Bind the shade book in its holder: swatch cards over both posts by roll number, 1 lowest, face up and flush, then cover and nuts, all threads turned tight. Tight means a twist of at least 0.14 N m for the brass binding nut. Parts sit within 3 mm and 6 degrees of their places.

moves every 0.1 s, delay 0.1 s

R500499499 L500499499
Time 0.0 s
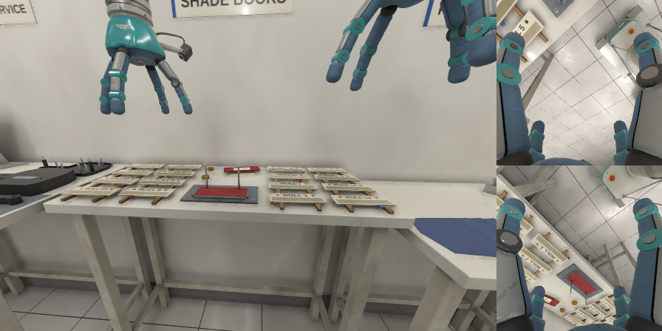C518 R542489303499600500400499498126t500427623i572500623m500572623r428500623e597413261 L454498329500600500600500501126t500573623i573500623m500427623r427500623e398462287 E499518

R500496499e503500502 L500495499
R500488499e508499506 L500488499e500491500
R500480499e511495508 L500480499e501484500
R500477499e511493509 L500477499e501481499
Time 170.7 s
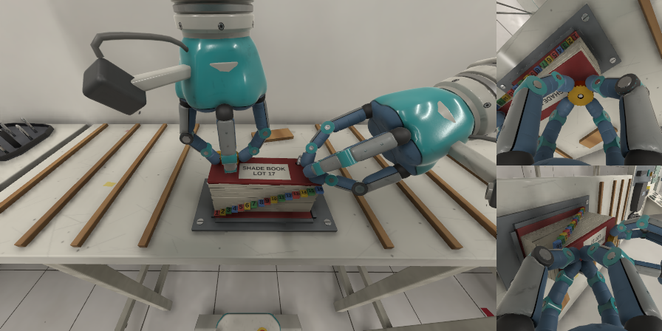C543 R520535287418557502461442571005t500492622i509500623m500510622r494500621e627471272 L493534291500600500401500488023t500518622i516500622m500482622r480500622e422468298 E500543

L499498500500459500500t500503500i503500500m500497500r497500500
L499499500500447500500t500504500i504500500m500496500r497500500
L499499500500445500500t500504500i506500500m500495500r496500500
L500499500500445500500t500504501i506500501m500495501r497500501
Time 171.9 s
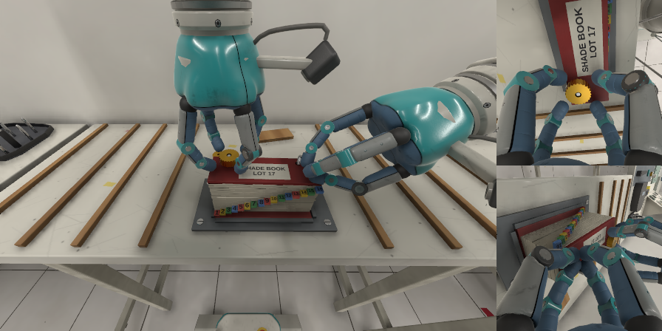C543 R520535287418557502461442571005t500492622i509500623m500510622r494500621e627471272 L493534292500600500558500418039t500526623i526500623m500474623r474500623e421473298 E500543

L500498500500444499500
L500499500500444499500
L499499499499444500500
L500499498499445500500
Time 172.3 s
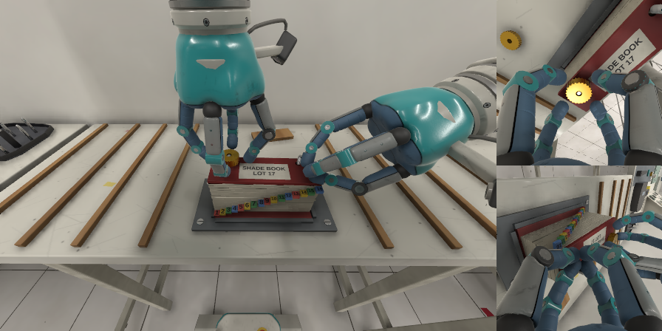C543 R520536287418557502461442571005t500492622i509500623m500510622r494500621e627471272 L493534292500600500600500499039t500526623i527500623m500474623r474500623e420476298 E500543

L500499499500445500500
L500499499500445501500
L500499499500444500500
L500499500500444500500
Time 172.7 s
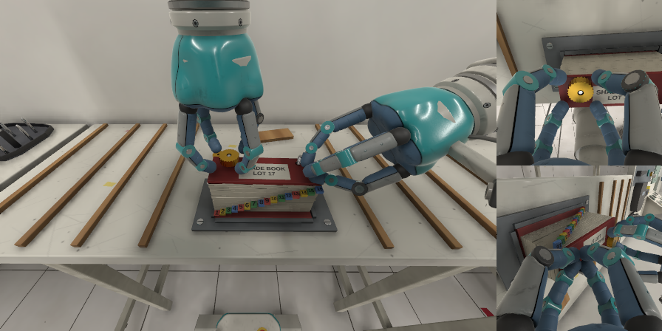C543 R520535287418557502461442571005t500492622i509500623m500510622r494500621e627471272 L493534291500600500575500566039t500526623i527500623m500474623r474500623e420479297 E500543

L500499499500444500500
L501499499500444500500
L500499500500444500500
L500499500499444500500
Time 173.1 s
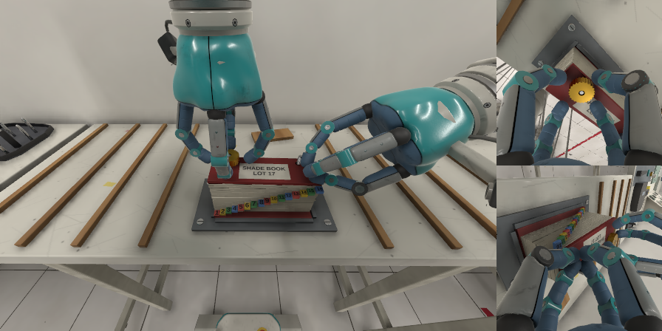C543 R520535287418557502461442571005t500492622i509500623m500510622r494500621e627471272 L493534291500600500502500600039t500526623i527500623m500474623r474500623e421483296 E500543

L500499500499444500500
L500499500500445500500
L500499500500446500500t500498500i498500500m500502500r503500500
L500499499500464500500t500489500i490500500m500510500r511500500
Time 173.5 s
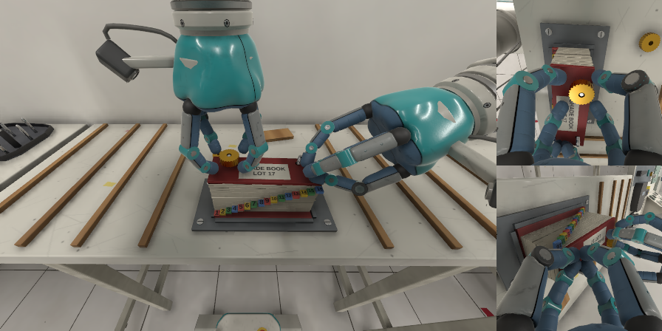C543 R520535287418557502461442571005t500492622i509500623m500510622r494500621e627471272 L493534291500600500421500561039t500526623i527500623m500474623r474500623e421487295 E500543

Lt500488500i489500500m500511500r512500500
Lt500498500i498500500m500502500r503500499
L500499499500502500500t500497497i495500497m500505497r508500496
L500499499500519500500t500492495i490500494m500510494r514500492
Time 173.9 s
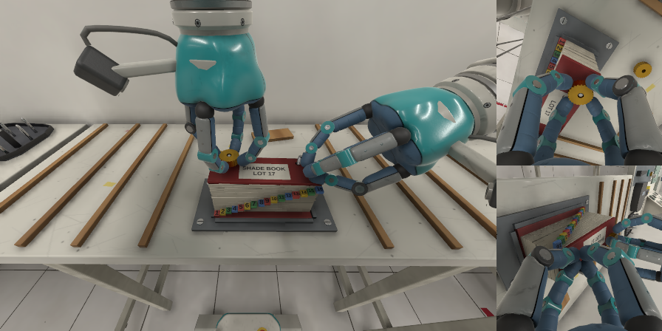C543 R520536287418557502461442571005t500492622i509500623m500510622r494500621e627471272 L493534291500600500406500533024t500519624i519500623m500481623r480500624e421489295 E500543

L500499499500541500500t500493496i491500495r512500494
L500499499500553500500t500493497i493500497r512500494
L500499499500556500500t500492497i492500497m500510496r514500494
L500498499500556500500t500491496i490500496m500511495r515500493
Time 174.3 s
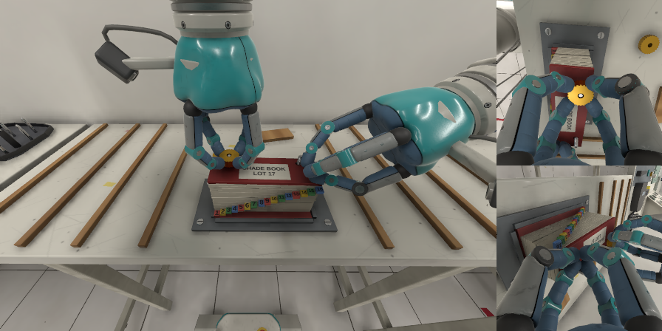C543 R520535287418557502461442571005t500492622i509500623m500510622r494500621e627471272 L493534291500600500426500567022t500518622i516500621m500483621r481500622e421486296 E500543

L500498498500556500500i490500495
L500499498500556500500i489500495
L500499498500556500500
L500499498500556499500
